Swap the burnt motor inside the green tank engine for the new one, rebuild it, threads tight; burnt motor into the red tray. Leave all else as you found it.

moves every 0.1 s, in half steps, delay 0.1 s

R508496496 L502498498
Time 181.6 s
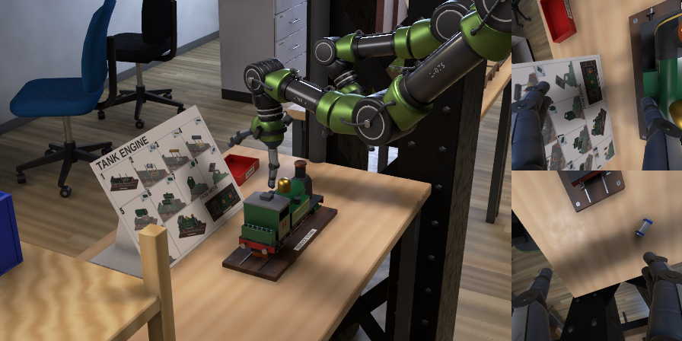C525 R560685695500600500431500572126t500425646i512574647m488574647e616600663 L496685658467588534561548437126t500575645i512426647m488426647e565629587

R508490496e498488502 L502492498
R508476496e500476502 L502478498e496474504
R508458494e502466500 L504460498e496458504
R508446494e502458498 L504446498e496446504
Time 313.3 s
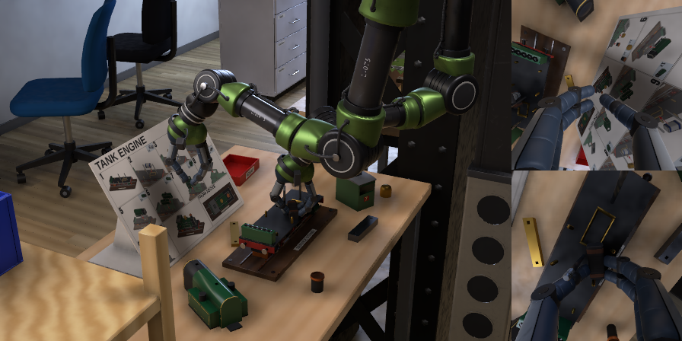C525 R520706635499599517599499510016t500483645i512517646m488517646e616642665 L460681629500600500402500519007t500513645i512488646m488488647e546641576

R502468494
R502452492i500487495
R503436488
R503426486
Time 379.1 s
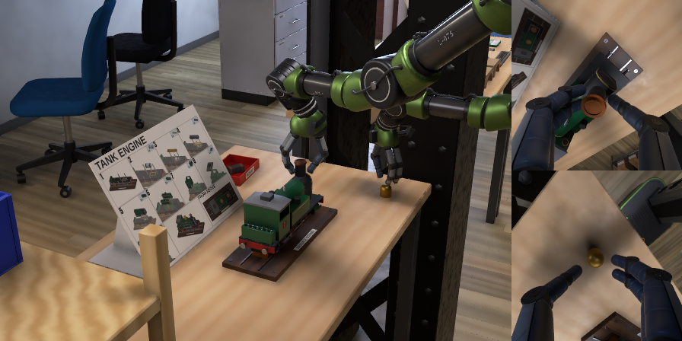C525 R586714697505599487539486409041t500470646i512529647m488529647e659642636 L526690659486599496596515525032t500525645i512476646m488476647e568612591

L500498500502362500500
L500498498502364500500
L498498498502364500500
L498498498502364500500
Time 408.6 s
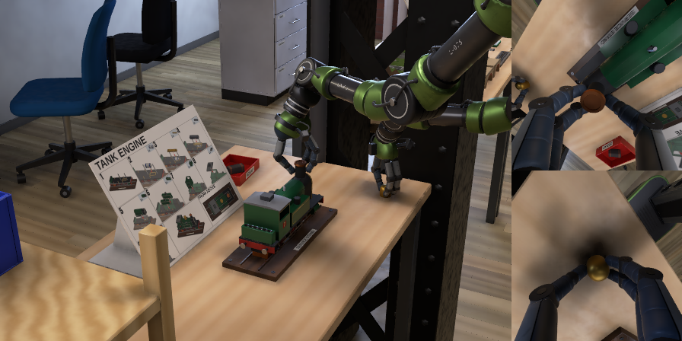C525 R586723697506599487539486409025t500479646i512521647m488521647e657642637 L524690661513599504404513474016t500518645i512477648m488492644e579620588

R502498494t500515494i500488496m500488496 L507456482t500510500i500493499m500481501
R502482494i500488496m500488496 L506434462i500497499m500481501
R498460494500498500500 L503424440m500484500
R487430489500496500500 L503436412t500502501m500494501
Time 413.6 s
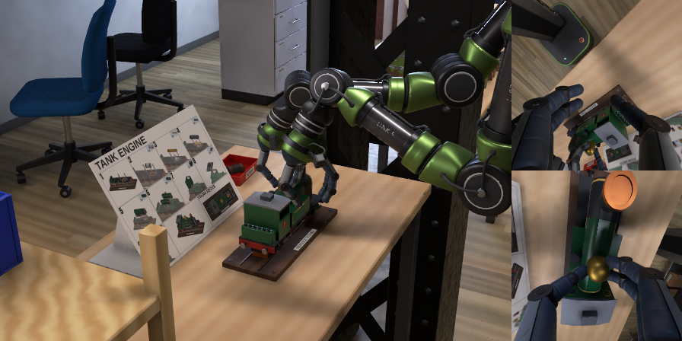C525 R514690640513599497597486479022t500480644i512520646m488520646e610626635 L527671582514599504404514475038t500528646i512473647m488473647e605642540

R506502500500596498500
R506502500500626498500
R508502500500636500500
R508502500502640500500
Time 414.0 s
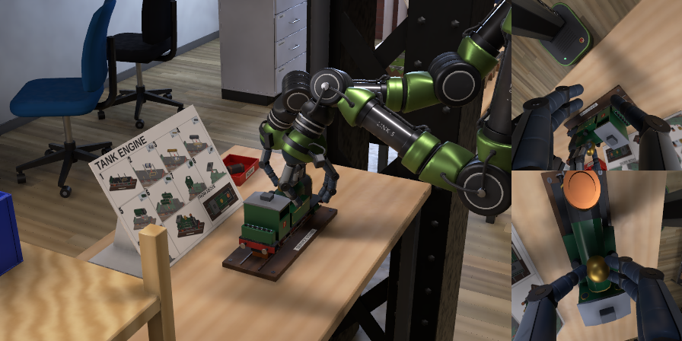C525 R515690640511599490577485438022t500480644i512519646m488519646e608625633 L527671582514599504404514475038t500528646i512473647m488473647e605642540

R508502498502642500500
R508502498502642498500
R508502496500640498500
R508502496500640498500
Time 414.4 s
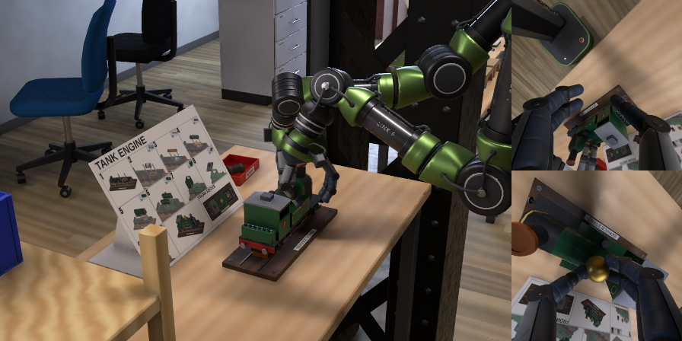C525 R515690640500599485505485401022t500480644i512519646m488519646e602620632 L527671582513599504404514475038t500528646i512473647m488473647e605642540

R508502496500640498500
R506502494500640498500
R506502494498640498500
R506502494498640498500
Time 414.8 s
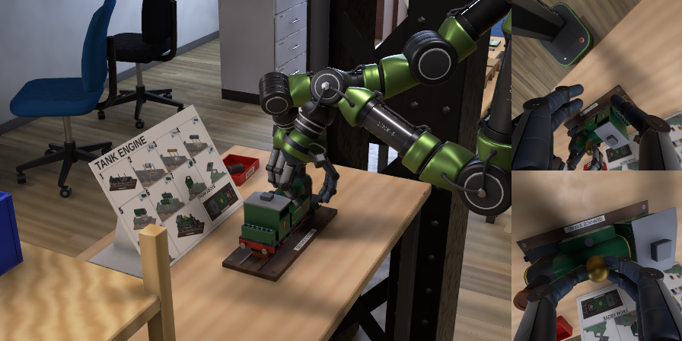C525 R515690640489599490430485430022t500480644i512519646m488519646e594612633 L527671582513599504404514475038t500528646i512473647m488473647e605642540

R504502494498640498500
R504502492498640498500
R502502492498640498500
R502502494498640500500
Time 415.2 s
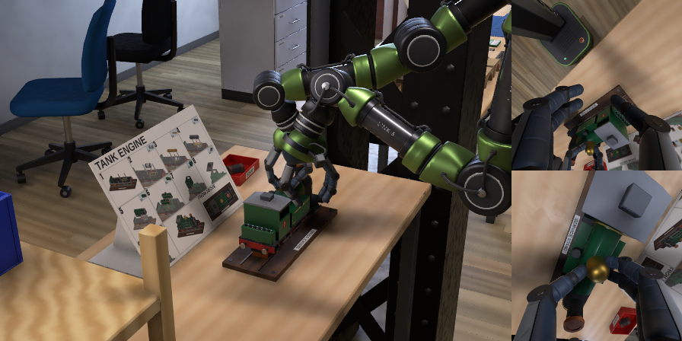C525 R516690639485599502401485506022t500480644i512519646m488519646e589606636 L527671582513599504404514475038t500528646i512473647m488473647e605642540

R500502494498640500500
R500502494498640500500
R500502496496642500500
R500502496498642502500
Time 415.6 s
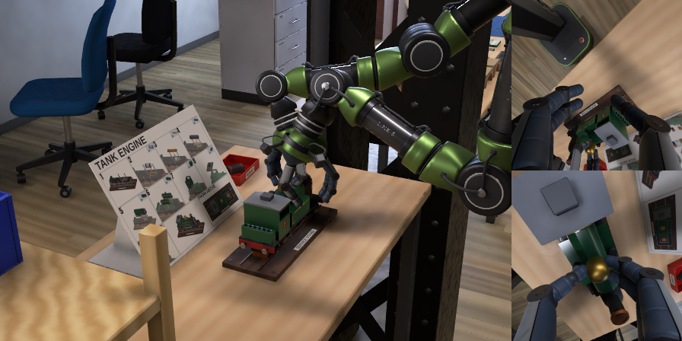C525 R515690639491599512438485577022t500480644i512519646m488519646e593611639 L527671582514599504404514475038t500528646i512473647m488473647e605642540

R498502498498640502500
R498502498498640502500
R498502500498640502500
R500502500500642502500
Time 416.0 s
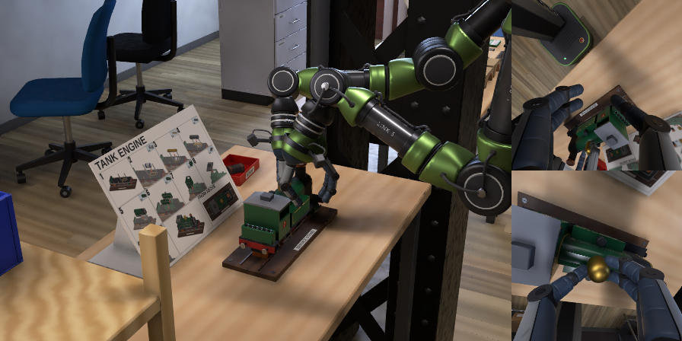C525 R515690639503599514517485597022t500480644i512519646m488520646e601619639 L527671582514599504404514475038t500528646i512473647m488473647e605642540

R500502500500640502500
R502502502500640502500
R502502502500632502500
R502502500500594502500
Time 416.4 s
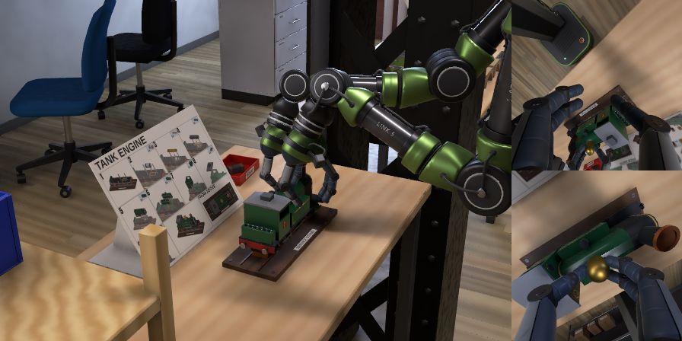C525 R515690639513599507584485552022t500480644i512519646m488520646e608625637 L527671582514599504404514475038t500528646i512473647m488473647e605642540

hold
R502502498500516502500t500513496i500488496
hold
hold
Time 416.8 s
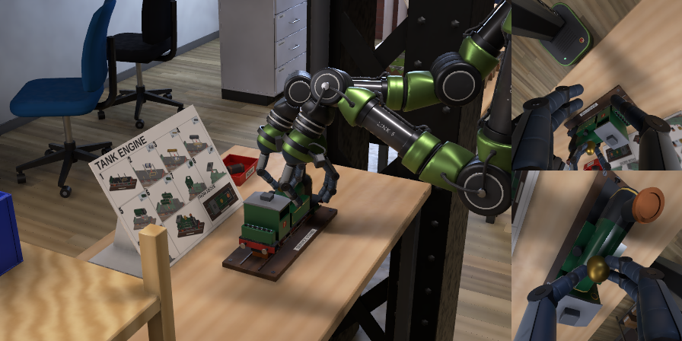C525 R514690639514599501598486514022t500480644i512519646m488520646e610626636 L527671582514599504404514475038t500528646i512473647m488473647e605642540

R504500498500498500500t500510497i500491497m500491497
R504498498500496500500t500503499i500497499m500497499
R504498498500488500500t500499500i500501500m500501500
R504498498500474500500t500498500i500502500m500502500
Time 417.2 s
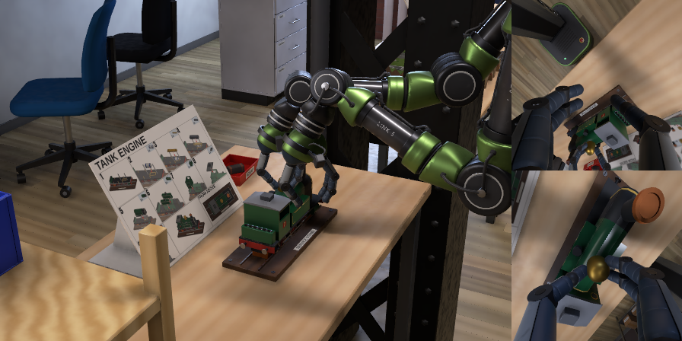C525 R514690639514599502598486516023t500479644i512520646m488520646e611626636 L527671582514599504404514475038t500528646i512473647m488473647e605642540

R506498496500436500500t500497500i500503500m500503500
R506498496500400500500t500496500i500504500m500504500
R506498496500374500500t500494500i500505500m500506500
R504498498500366502500
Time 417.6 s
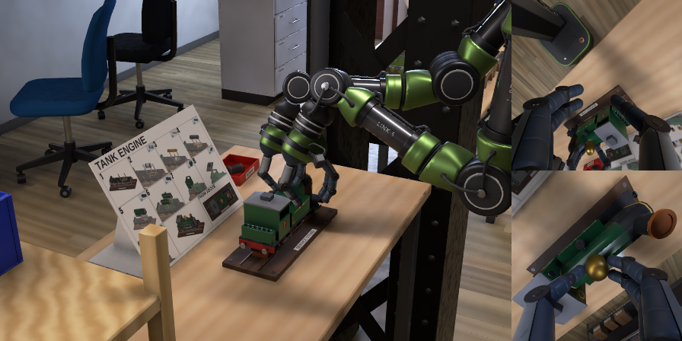C525 R515690639512599508583485554031t500475645i512524646m488524646e610626637 L527671582514599504404514475038t500528646i512473647m488473647e605642540

R502498498498362502500i500503500
R504498498498362500500
R504496498498362500500t500500501
R506496500500364500500t500500501
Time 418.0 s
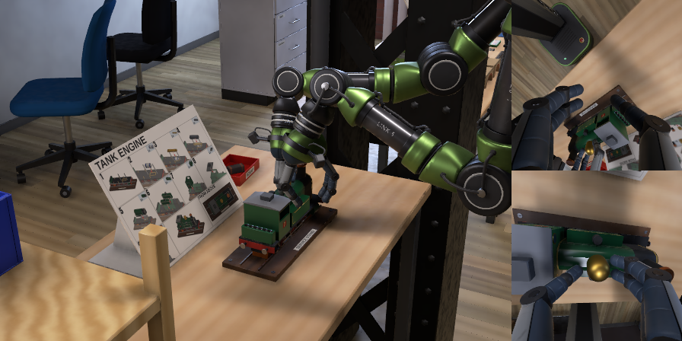C525 R515690639502599514516486598039t500471645i512527646m488527646e603621639 L527671582514599504404514475038t500528646i512473647m488473647e605642540

R506498500500364500500
R506498500500364500500
R506498500498362498500
R506496502500362498500
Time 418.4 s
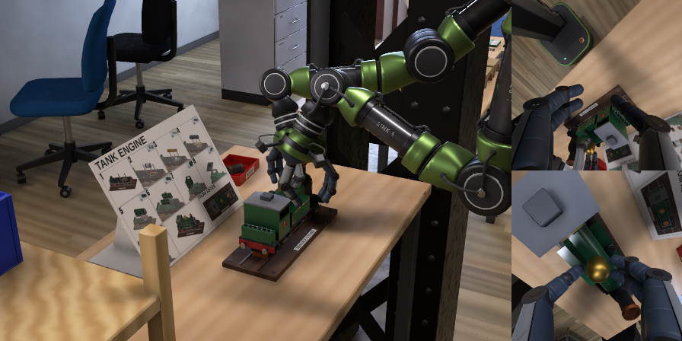C525 R516690639491599511439485578039t500471646i512528646m488528646e595613639 L527671582514599504404514475038t500528646i512473647m488473647e605642540

R506496502500362498500
R506496502500364500500
R506498502500364500500
R506498502500362500500
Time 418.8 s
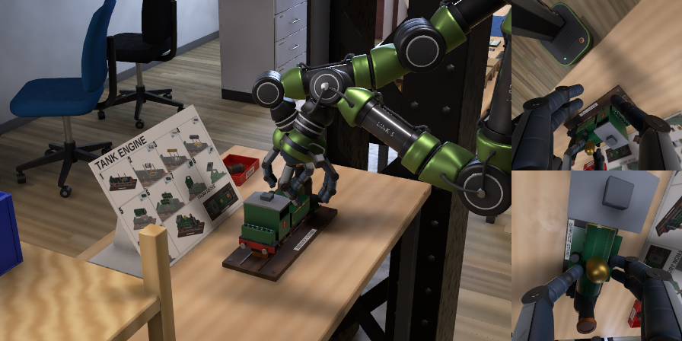C525 R515690639485599501401485508039t500471646i512528646m488528646e589607637 L527671582514599504404514475038t500528646i512473647m488473647e605642540

R504498504502362500500
R502498504502362500500
R502498502502362500500
R502498502502362500500
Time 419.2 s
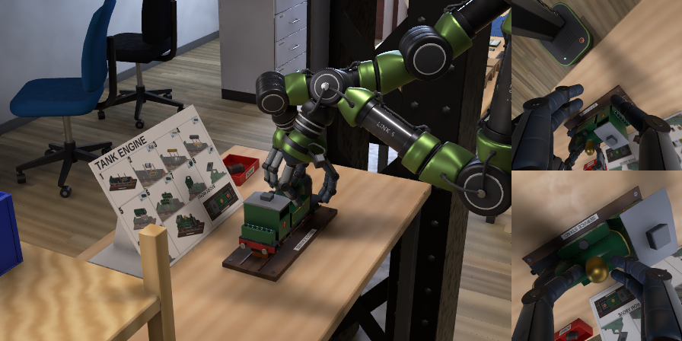C525 R515690640489599489428485432039t500471646i512528646m488528646e592610633 L527671582514599504404514475038t500528646i512473647m488473647e605642539

R502498502502362500500
R500498502502364502500
R500498502502364502500
R500498500502364502500
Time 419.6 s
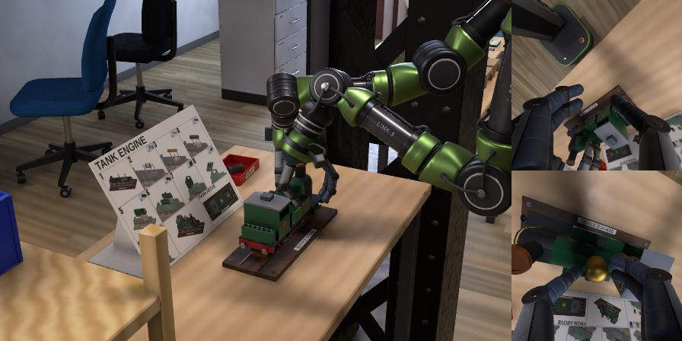C525 R515690640501599485502485401039t500471646i512528646m488528646e600618632 L527671582514599504404514475038t500528646i512473647m488473647e605642540

R500498500500362502500
R500498498500362502500
R500500498500364502500
R500500498500372502500
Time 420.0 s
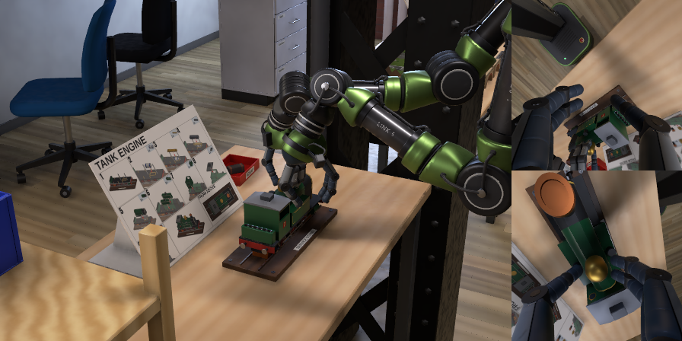C525 R515690639511599490575485435039t500471646i512528646m488528646e607624633 L527671582514599504404514475038t500528646i512473647m488473647e605642540

R500498500500410504500
R502498502500452504500
hold
R502498500
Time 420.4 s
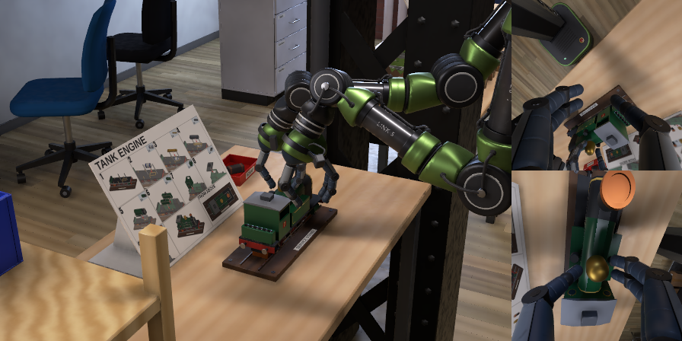C525 R515690639513599497597486479039t500471646i512528646m488528646e611627634 L527671582514599504404514475038t500528646i512473647m488473647e605642540

hold
Rt500505500i500496501m500497501
R502498500500502498500t500511500i500489501m500489501
Rt500505499i500497500m500497500
R502498498500504498500t500503500i500497500m500497500
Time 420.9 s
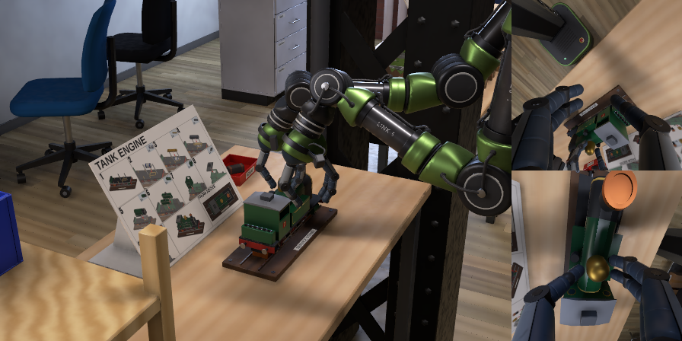C525 R514690639513599497597486480031t500476646i512524647m488525647e611627635 L527671582514599504404514475038t500528646i512473647m488473647e605642540

R504498498500508500500t500503499i500497499m500498499
R504498498500516500500t500509498i500492498m500492498
R504498500500532500500t500510497i500491498m500491498
R506498502500568500500t500511496i500491497
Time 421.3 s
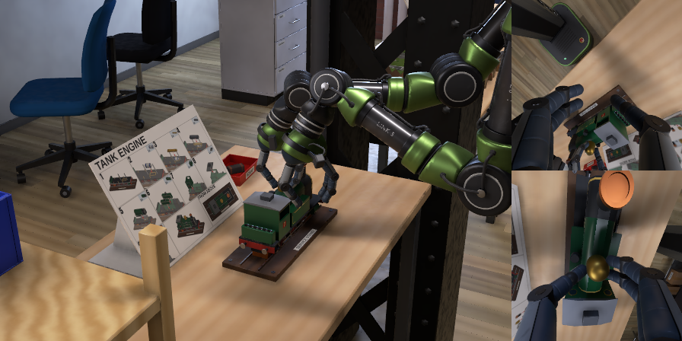C525 R514690639514599496596486475025t500478646i512521647m488520646e610626634 L527671582514599504404514475038t500528646i512473647m488473647e605642540

R506498502500602500500t500512496i500491497m500493498
R506498502502626500500t500514495i500490497m500492498
R508498502502634498500t500516494i500489497m500491497
R508498500502638498500t500517493i500488496m500490496
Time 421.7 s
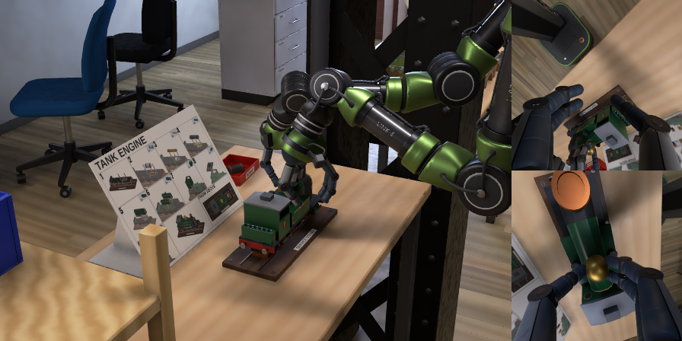C525 R515690640510599489571485431023t500479645i512519646m488518646e608625633 L527671582514599504404514475038t500528646i512473647m488473647e605642540

R510498501502638498500
R510498499502638498500
R510498499502638498500t500516494m500491497
R510498497502638498500
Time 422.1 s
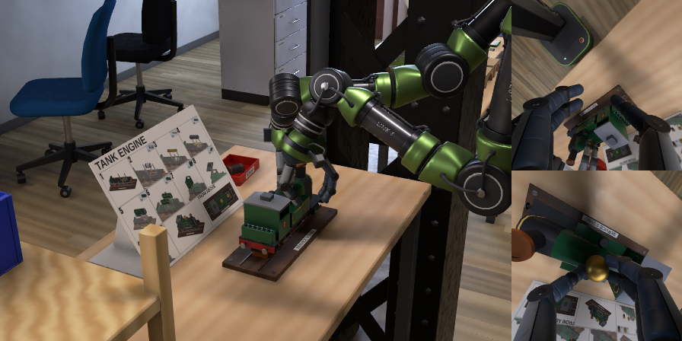C525 R515690640499599485497485401022t500479645i512519646m488518646e601619632 L527671582514599504404514475038t500528646i512473647m488473647e605642540

R510496497500638498500
R508496494500638498500
R508498494498638498500
R508496492498636498500
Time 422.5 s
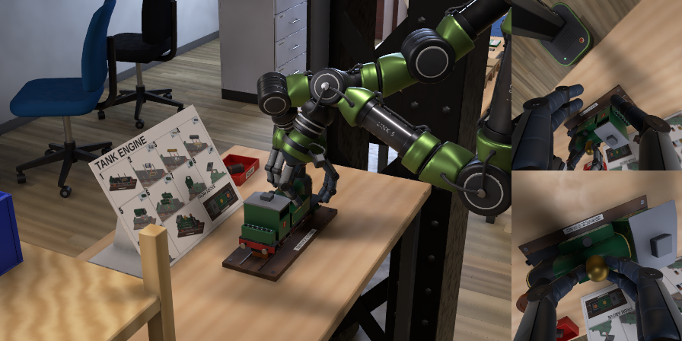C525 R515690640489599491425486436022t500479645i512519646m488518646e592611633 L527671582514599504404514475038t500528646i512473647m488473647e605642539

R506496492498636498500
R504496492498638498500
R505496490498638500500
R502496492498638500500
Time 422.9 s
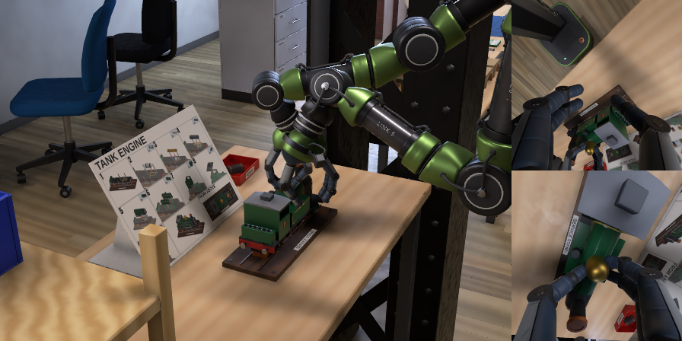C525 R516690640486599503402486512022t500479645i512519646m488518646e589606636 L527671582514599504404514475038t500528646i512473647m488473647e605642539

R500498492498636500500
R500498492498636500500
R498496494498638502500
R498496494498638502500
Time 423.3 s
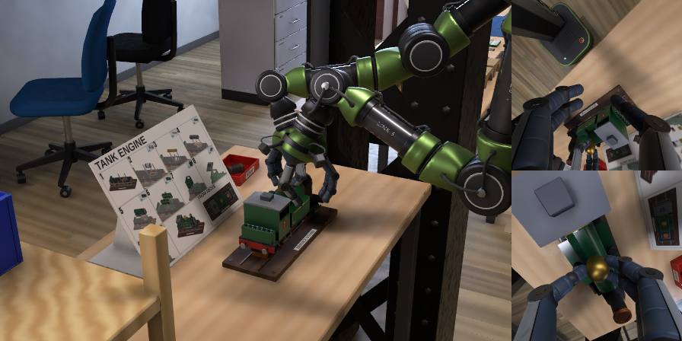C525 R516690639493599512442486580022t500480645i512519646m488519646e593611639 L527671582514599504404514475038t500528646i512473647m488473647e605642539

R498498496500638502500
R498498498500636502500
R498498500500636502500t500515495m500488496
R498496500500636502500
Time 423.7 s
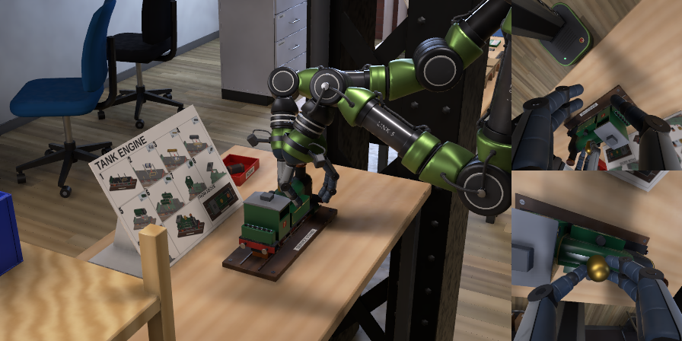C525 R515690639504599514520485597022t500480644i512520647m488519646e602620639 L527671582514599504404514475038t500528646i512473647m488473647e605642539

R498498502502638502500
R500498502502638502500
R500496502502630504500
R502496502502590504500
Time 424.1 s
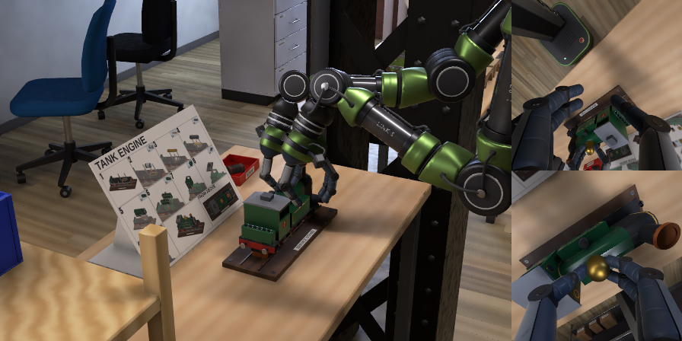C525 R515690639514599507585484550022t500480645i512520647m488519646e608625637 L527671582514599504404514475038t500528646i512473647m488473647e605642539

R502496500502546502500
hold
hold
hold
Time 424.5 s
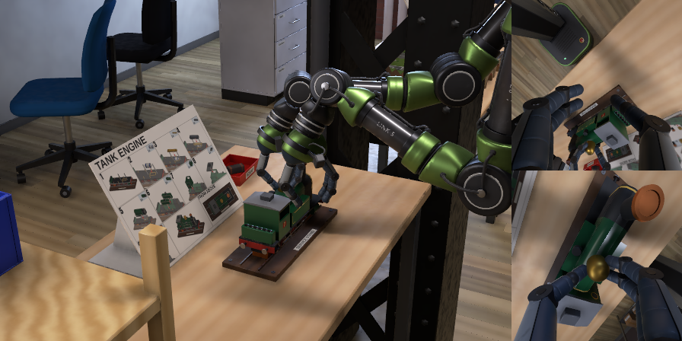C525 R514690639514599501598486513022t500480645i512520647m488519646e610626636 L527671582514599504404514475038t500528646i512473647m488473647e605642540

R502498500502494500500t500511496i500490497m500492497
R504498498502484500500t500504499i500497499m500497499
R504498498502444500500t500499500i500501500m500501500
R506498496500404500500t500498500i500502500m500502500
